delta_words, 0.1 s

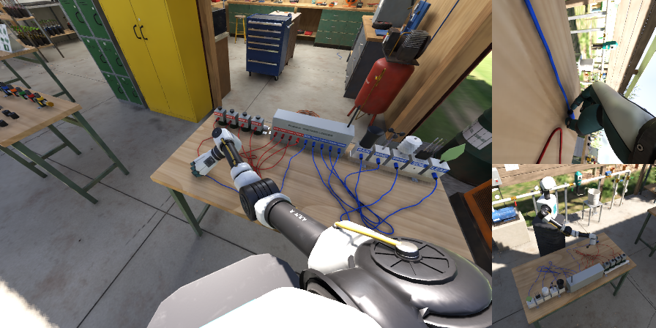R -225 622 500, -63 69 35, -49 0 -87, 9, tips 14 30 125, 15 64 125, 6 43 74, -10 40 66, -21 39 60. Base. Head -22 48. Camera 635, 0 75 66, 100 0 0

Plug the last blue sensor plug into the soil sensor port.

R down 1 tipaway 0 close 5t501506500i501495500m500500500l499500500 B500500500
